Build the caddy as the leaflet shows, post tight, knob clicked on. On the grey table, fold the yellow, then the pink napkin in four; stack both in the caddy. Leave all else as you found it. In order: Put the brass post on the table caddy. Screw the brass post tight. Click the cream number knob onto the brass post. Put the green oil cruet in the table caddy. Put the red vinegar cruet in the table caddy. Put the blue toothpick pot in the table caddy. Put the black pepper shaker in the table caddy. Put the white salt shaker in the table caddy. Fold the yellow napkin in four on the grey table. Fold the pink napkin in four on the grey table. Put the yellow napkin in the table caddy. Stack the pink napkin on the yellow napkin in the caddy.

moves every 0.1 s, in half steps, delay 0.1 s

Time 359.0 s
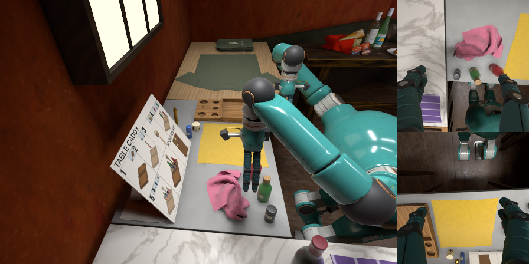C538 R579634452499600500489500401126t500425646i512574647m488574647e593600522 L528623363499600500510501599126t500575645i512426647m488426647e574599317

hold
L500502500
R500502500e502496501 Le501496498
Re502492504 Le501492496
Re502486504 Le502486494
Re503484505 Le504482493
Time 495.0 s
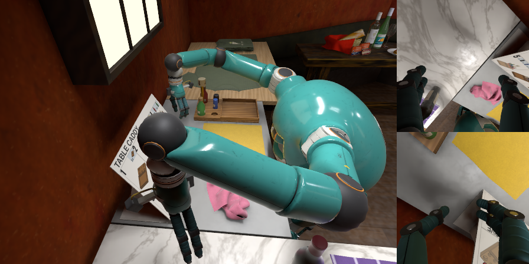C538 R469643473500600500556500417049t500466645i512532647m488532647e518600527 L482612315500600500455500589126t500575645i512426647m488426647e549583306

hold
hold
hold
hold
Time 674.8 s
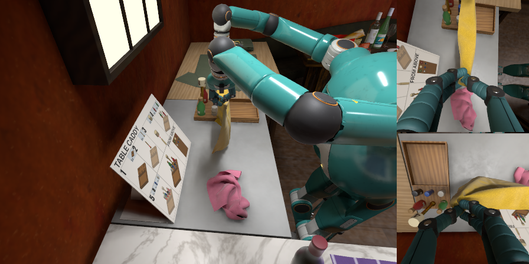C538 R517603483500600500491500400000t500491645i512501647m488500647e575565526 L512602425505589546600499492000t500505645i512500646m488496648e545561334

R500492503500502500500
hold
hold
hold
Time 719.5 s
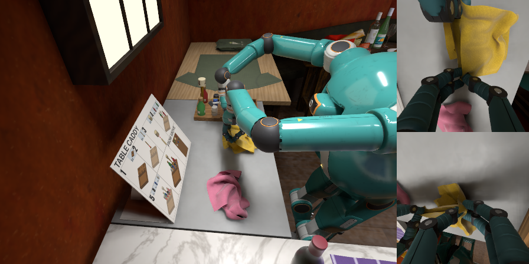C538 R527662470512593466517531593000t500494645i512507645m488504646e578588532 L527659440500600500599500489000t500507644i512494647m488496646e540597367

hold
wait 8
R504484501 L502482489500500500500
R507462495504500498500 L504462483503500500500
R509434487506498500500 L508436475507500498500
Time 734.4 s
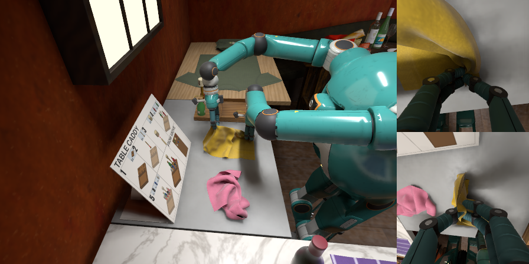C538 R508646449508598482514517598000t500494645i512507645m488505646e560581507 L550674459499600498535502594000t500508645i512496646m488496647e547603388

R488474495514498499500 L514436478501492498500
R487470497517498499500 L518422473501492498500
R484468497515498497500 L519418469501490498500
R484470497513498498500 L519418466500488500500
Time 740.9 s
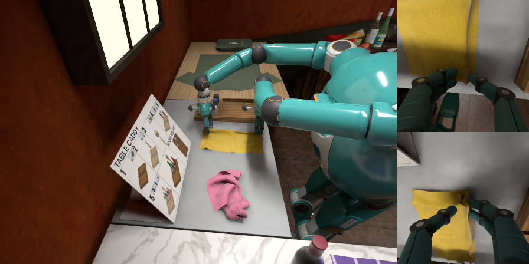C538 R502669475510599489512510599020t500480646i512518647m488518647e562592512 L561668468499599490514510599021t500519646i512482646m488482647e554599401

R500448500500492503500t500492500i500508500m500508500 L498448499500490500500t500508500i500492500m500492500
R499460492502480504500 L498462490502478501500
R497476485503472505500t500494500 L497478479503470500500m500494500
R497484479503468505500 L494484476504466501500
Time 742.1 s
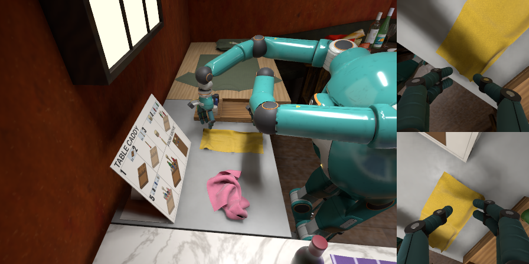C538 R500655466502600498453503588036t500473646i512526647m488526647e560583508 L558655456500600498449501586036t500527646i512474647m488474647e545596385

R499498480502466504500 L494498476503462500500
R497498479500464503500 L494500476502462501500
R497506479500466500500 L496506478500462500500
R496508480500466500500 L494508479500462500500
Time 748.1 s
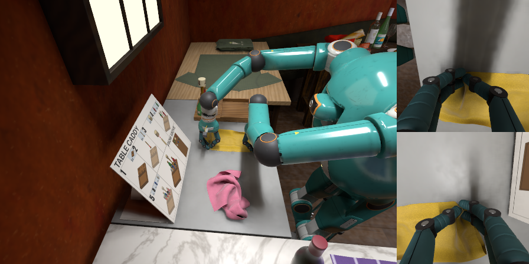C538 R501675449498600500402498520000t500489645i512501646m488503646e556596497 L551675440502600500401502511000t500508645i512497646m488497646e543610367

R501478496 L501478496
R498454490500498500500 L498454493500500500500
R498434487500496497500 L501434490500500503500
R501436487500494497500 L501434490
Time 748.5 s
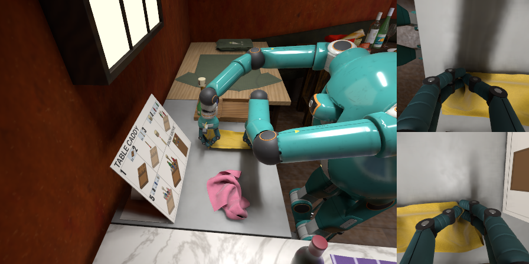C538 R501668448499600500402499519000t500490644i512501646m488503646e556593497 L551668439502600500401502511000t500507645i512497646m488497646e542607366

R499446489 L499446492
R498466493500498497500 L500466494
L500484497
L500498500
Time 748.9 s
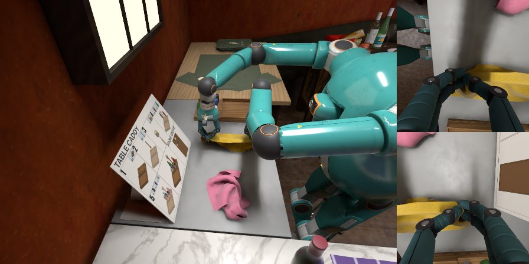C538 R501657446500600500401500516000t500490644i512501646m488503646e555587496 L551657438501600500401501510000t500507645i512497646m488497646e540600364

R502502501
hold
hold
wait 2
R498494509500506500500 L498492496500508500500
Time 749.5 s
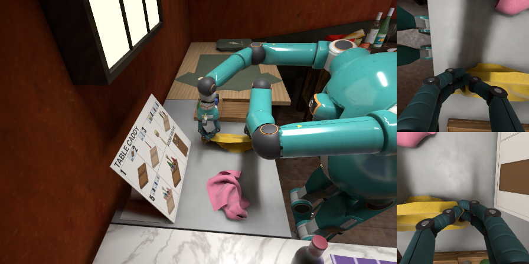C538 R501657446500600500401500516000t500490644i512501646m488503646e555587496 L551657438501600500401501511000t500507645i512497646m488497646e540600364

R497482519500516500500 L494482492500518500500
R496468529502526501500e509474521 L491468486500526500500
R497462537500532500500e509470526 L486460483500532500500
R497454543500536500500 L482454481502536501500
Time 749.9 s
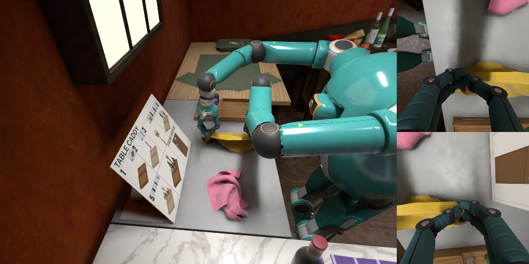C538 R501654450500600500404500527000t500490644i512501646m488503646e556585499 L549653436501600499402501522000t500507645i512497646m488497646e539597363

R500452545501536498500 L479450482501538498500
R503440542500536500500 L475442483501540498500
R507438541500538500500 L472438484500540500500
R510436540501538498500 L471436485500538500500
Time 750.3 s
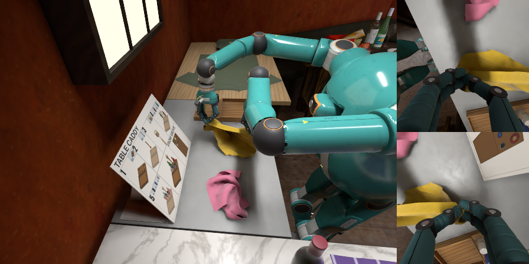C538 R501642459500600500414500552000t500490644i512501646m488503646e559578506 L545642432500600500413500549000t500507645i512497646m488497646e538590358

R511434539501536498500 L468434485500538500500
R514436539500536500500 L468436485500540500500
R513436540500538500500e523460525 L466436487500540500500e504448490
R513438537501538498500 L467438490500538500500e505440491
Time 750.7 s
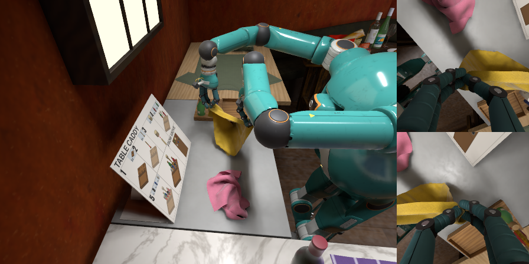C538 R504628467499600500432500574000t500490644i512501646m488503646e564571513 L538628429500600500430500572000t500507645i512497646m488497646e538582356

R512440535501538498500 L465440491500538500500e507448495
R518450531501536498500 L464450493500538500500e506452500
R519454530500536500500 L460454497500538500500i500509496e507456504
R522462527501538498500 L457462500500540500500e504474511
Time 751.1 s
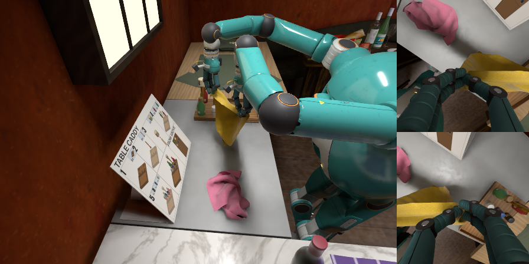C538 R508614475500600500459500591000t500490644i512501646m488503646e570562518 L529614427500600500457500590000t500507645i512498645m488497646e540568355

R522462524501538498500 L458464503500540500500e504480517
R524468521501538498500 L455470503500538500500e507472519
R524466521500538500500 L454468505502538501500e510466519
R524470521500536500500 L456468505502538501500
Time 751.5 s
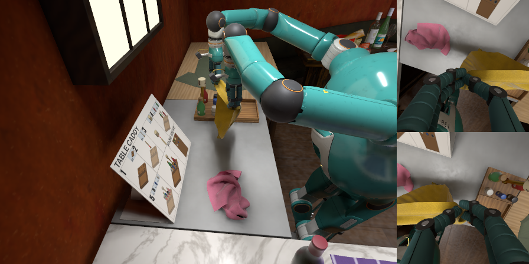C538 R512607480500600500483500599000t500490644i512501646m488503646e573559521 L521607427501600500482500598000t500507645i512498645m488497646e541564358

R524472521501534498500 L458472503500536500500
R518476519501528498500 L465478501499528502500
R512484513501520498500 L474486499499520502500
R506492508 L486494498499510502500
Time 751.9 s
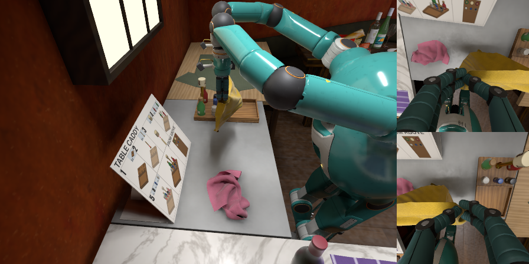C538 R517601483500600500508500600000t500489645i512501646m488502646e578555525 L513600429501600500507499600000t500507645i512498646m488497646e542560363

hold
hold
R500502506
hold
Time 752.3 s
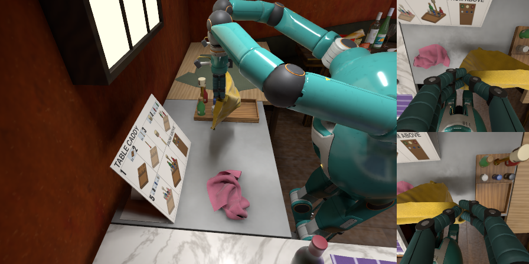C538 R518599484500600500512500599000t500489645i512501646m488502646e579555525 L511599429501600501512499599000t500508645i512498646m488497646e542560364

hold
hold
hold
hold
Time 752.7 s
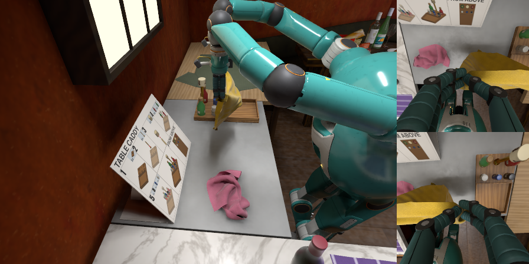C538 R518599484500600500512501599000t500489645i512501646m488502646e579555525 L511599429500600501512499599000t500508645i512498646m488497646e542560364

hold
hold
R492520501 L491520498
R486540498 L486540504
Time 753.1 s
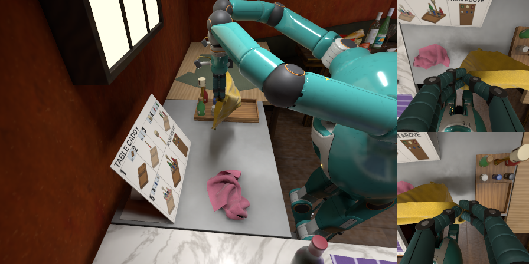C538 R518599484500600499512501599000t500489645i512501646m488502646e579555525 L511599429500600501512499599000t500508645i512498646m488497646e542560364

R487556497 L486556507
R494560495500500500500 L495562506
R519568493 L521570503
R545574491 L547574498
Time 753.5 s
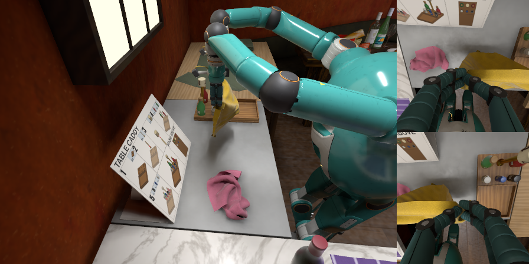C538 R515610483500600500512500599000t500490644i512501646m488502646e577559525 L509609431500600500512500599000t500507645i512498646m488497646e541565365

R559576493e526518534 L559576493
R563576491500500500500 L565578493
R563578491 L565580493
R562578493 L563576494
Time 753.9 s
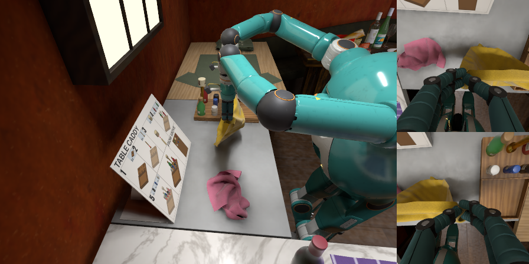C538 R527626481500600500512500599000t500490644i512501646m488502646e582564532 L521626430500600500512500599000t500507645i512498646m488497646e539574358

R563578494 L563578494
R563578494500500500500 L563578494
R562578493 L563578494
R559574493 L561574494
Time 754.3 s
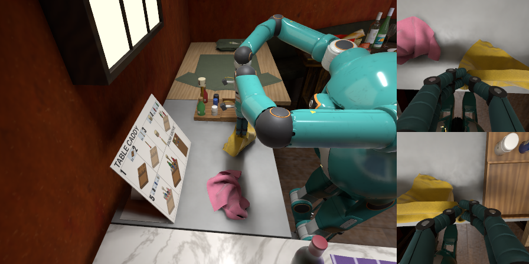C538 R541643479500600500512500599000t500490644i512501646m488502646e586570537 L534643428500600500512500599000t500507645i512498646m488497646e538582354

R549560495e508518509 L549560495
R535542496e505510504 L535542496
R518522497 L518522497
L506506500
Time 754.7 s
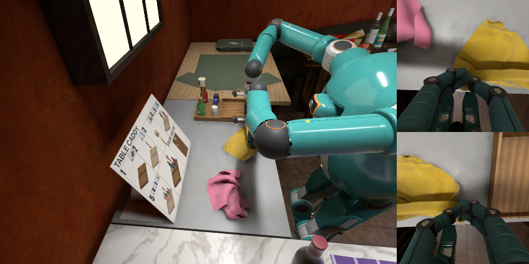C538 R551656478500600500512500599000t500490644i512501646m488502646e588574539 L545656427500600500512500599000t500507645i512498646m488497646e538590354

R502502501 L500502500498500499500
hold
hold
L500500500
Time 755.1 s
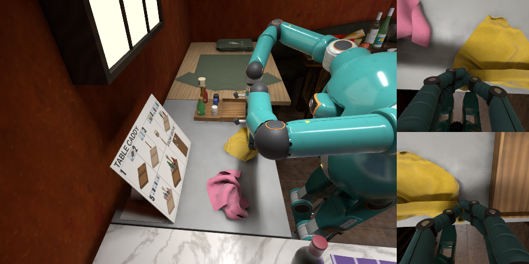C538 R552657478500600500512500599000t500490644i512501646m488502646e588575539 L546657427500600500512500599000t500507645i512498646m488497646e538590354

L499502504
R502500504497502503500 L491506519504506501500
R505502510495502506500 L483510538510512501500
R508504515492504509500 L473514561516516500500
R511506518490504512500 L466516576518520500500
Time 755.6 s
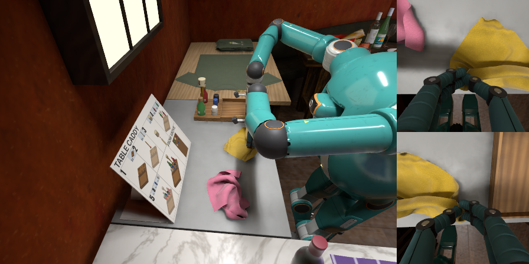C538 R553657479498600498513502599000t500490644i512501646m488502646e590574541 L544658431500600503516497599000t500507645i512498646m488497646e538591356

R511506518488504514500 L463518582518520500500
R511506518490504512500 L466520579517520502500
R508506515492504509500 L472524569516516503500
R508504512493502508500 L477528557511510502500
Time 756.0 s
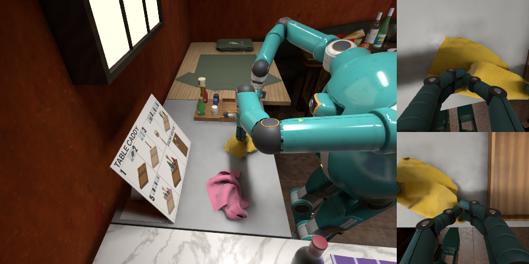C538 R555659482488599491515511598000t500490644i512501646m488502646e600574546 L537662449502599515531485594000t500507645i512498646m488496646e540596366

R505506510 L481534547507506501500
R505506507 L486536541
R503506505 L490536533
R503506505 L492532528
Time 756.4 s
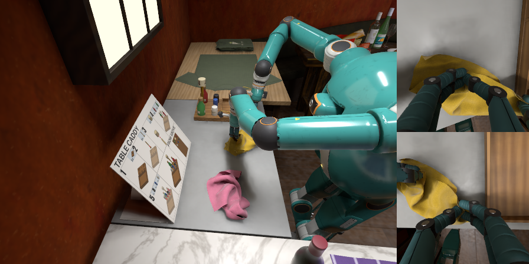C538 R556660485485598488516514598000t500490644i512501646m488502646e605574548 L532669460503598520536480591000t500507645i512498646m488496646e542601375

R502504504 L496520517
hold
hold
hold
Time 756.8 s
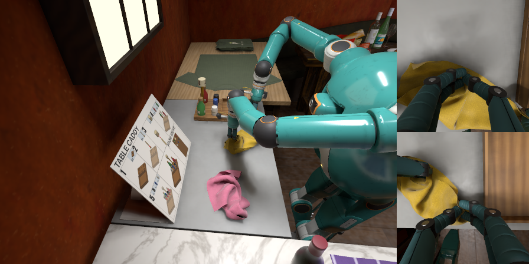C538 R556661485485598488516515598000t500490644i512501646m488502646e605574548 L531673464502598520536480591000t500507645i512498646m488496646e544604380

hold
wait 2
L499504502
L499506502
L502508501
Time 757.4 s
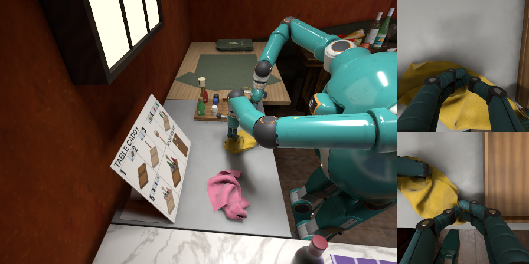C538 R556661485485598488516514598000t500490644i512501646m488502646e605574548 L531673463502598520536480591000t500507645i512498646m488496646e544604380

L502508501
L500510503
L500510503
L502510501
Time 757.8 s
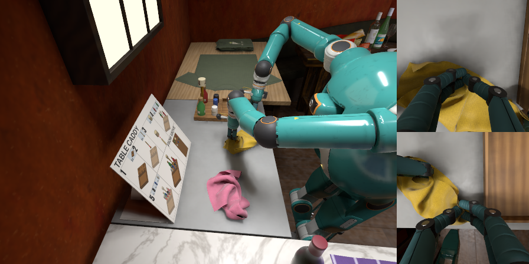C538 R556660485485598488516514598000t500490644i512501646m488502646e605574548 L531674464502598521536480591000t500507645i512498646m488497646e545604380

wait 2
Rt500512495i500490495m500492496
R500498500t500509496i500492496m500494497
R503486503t500507498i500494498m500496498
R506474505t500506498i500495498m500497498
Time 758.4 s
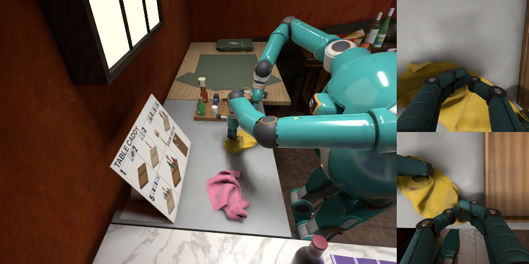C538 R557660485485598488516514598000t500490645i512501646m488503646e605574548 L531674464502598521536480591000t500507644i512498646m488497646e545605380

R510470506t500505498i500496498 L500508500
R510468506500502500500t500504499i500496498m500498499
R510468506t500503499
R510468506i500497499
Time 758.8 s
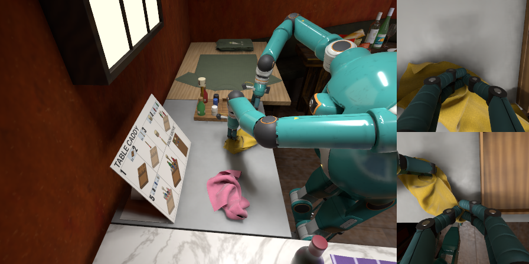C538 R559654486485598488516515598000t500490645i512502647m488503646e610571549 L531674464502598521536480591000t500507644i512498646m488497646e545605380

R510468506500500500500
R510470506t500503499m500499500
R506480505 L500508497
R502494501m500499500
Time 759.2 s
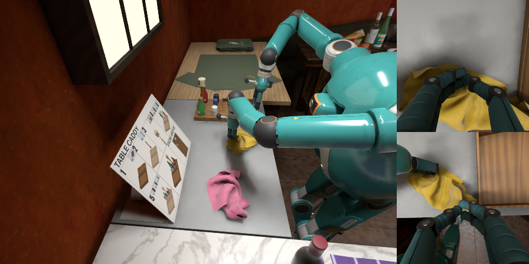C538 R561647488484598488516515598000t500491645i512501646m488502646e615567550 L531674464502598521536480591000t500507645i512498646m488497646e545605380

hold
L498510499
Ri500501499
hold
hold
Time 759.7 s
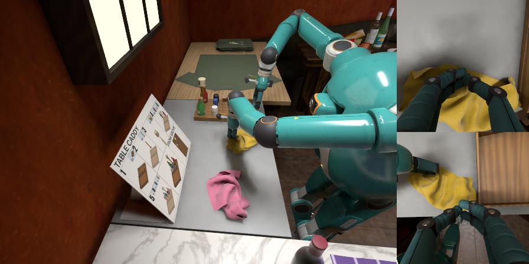C538 R561647488484598488516515598000t500491645i512501646m488502646e615567550 L531674464502598521536480591000t500507644i512498646m488497645e545605380

R488508492501498498500 L496510486
R478516483504498495500t500496500i500506501m500506501 L491510474
R470522479507498492500t500487501i500516501m500516501 L488510465
R467522477507498492500t500481501i500521501m500524501 L486510464
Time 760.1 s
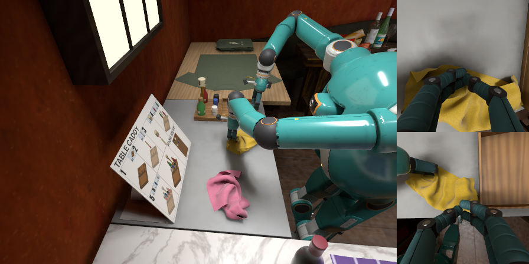C538 R559649486486598489516513598000t500490645i512503646m488503646e610569549 L531674462502598521536480591000t500507645i512498646m488497645e544605378

R470522477505496494500i500520500m500520500 L489510464
R470522477505496494500t500491500e442514476 L490510465
R469522478507498492500e443512474 L490510465
R467522477507498492500e444514470 L489510467
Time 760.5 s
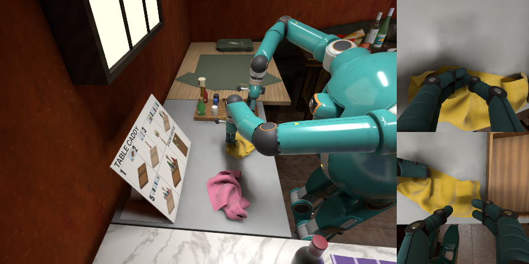C538 R552654481492599493514508599036t500472646i512525647m488526647e597573544 L528674455502598521536480591000t500507645i512498646m488497645e542605371

R470522477505496494500 L493510478
R470524477505496494500
R472524481505498494500 L500510497
R473518482505498494500
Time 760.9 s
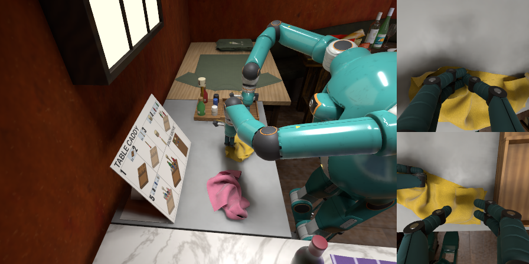C538 R546659476497600498512503599040t500471646i512528646m488528647e585576538 L527674451502598521536480591000t500507644i512498646m488497645e541604367

R484510488
hold
hold
hold
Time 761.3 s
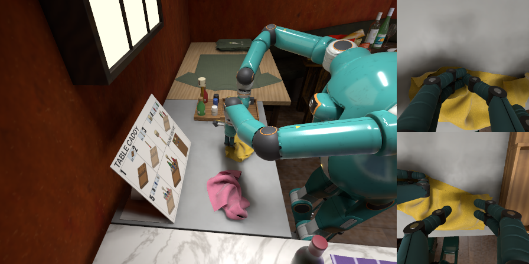C538 R542661474500600500511500599040t500471646i512528646m488528647e580578534 L527674451502598521536480591000t500507645i512498646m488497645e541604368

R500500503500492500500t500503499i500499500m500498500
R499498507500484500500t500508498i500495499m500495499
R499494513500474500500t500503500i500498500m500498500
R501494517500466500500t500499500
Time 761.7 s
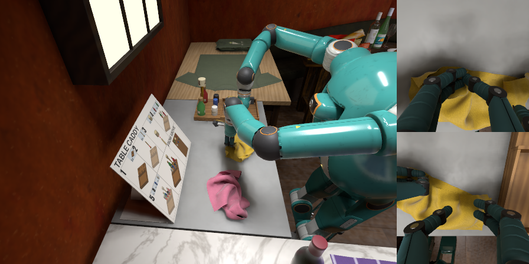C538 R542661475500600500505500600035t500474645i512526646m488526646e581578534 L527674451502598521536480591000t500507645i512498646m488497645e541604368

R501494517500464500500t500497501
R501492517500462500500m500501500
R501492517500460500500
R503492518500462500500
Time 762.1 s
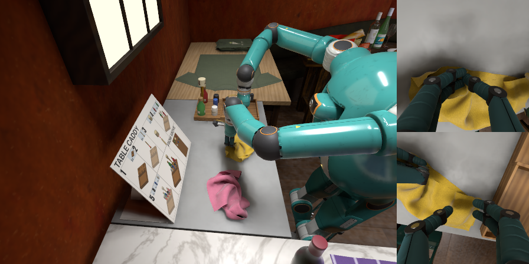C538 R543659479500600500475500597035t500473646i512525646m488525647e584577537 L527674451502598521536480591000t500507645i512498646m488497645e541604368

R503492518500462500500e513486509
R500492518500462500500
R500492518500462500500
R501492517500462500500
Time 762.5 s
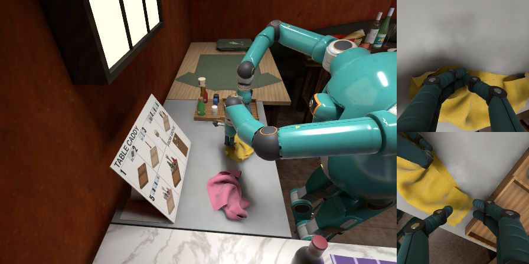C538 R543658482500600500452500588036t500473646i512525646m488526647e586575538 L527674451502598521536480591000t500507645i512498646m488497645e541604368

R501494517500460500500
R501494517500460500500
R501494517500462500500
R501494514500462500500
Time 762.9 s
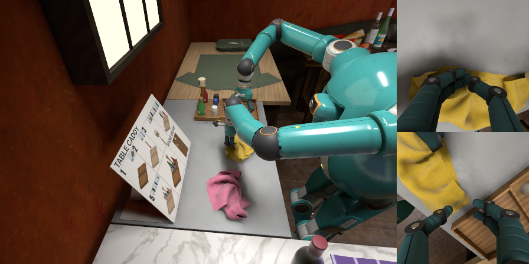C538 R544656486500600500428499569036t500473646i512525646m488526647e589574540 L527674451502598521536480591000t500507645i512498646m488497645e541604368

R498498509500462500500
R497500503500462500500
R499500502500462500500
R499500502500460500500e502494501
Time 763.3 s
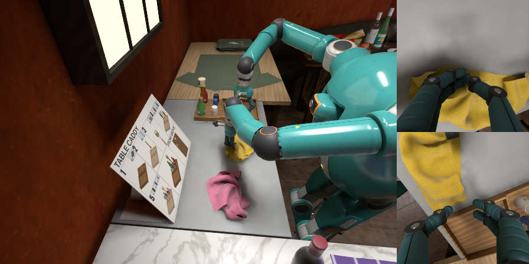C538 R544655488500600500411499546036t500473646i512525646m488526647e591574541 L527674451502598521536480591000t500507645i512498646m488497645e541604368

R499500502500462500500
R497500500500462500500
R499500502500462500500
R499500502498462499500
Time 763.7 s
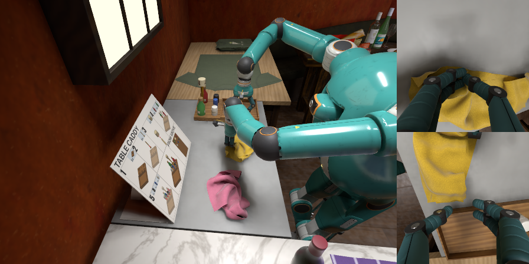C538 R544655488499600500402499518036t500473646i512525646m488526647e591574541 L527674451502598521536480591000t500507645i512498646m488497645e541604367

R499500502498462499500
R499500502500462500500
R499500502500460500500
R497502500500460500500e500494500
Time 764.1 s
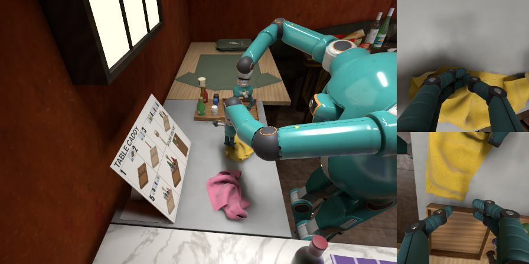C538 R544655489500600500401500490036t500473646i512525646m488526647e591574541 L527674451502598521536480591000t500507645i512498646m488497645e541604367

R497502500500462500500
R498500499500462500500
R500500500500462500500
R499500502500462500500
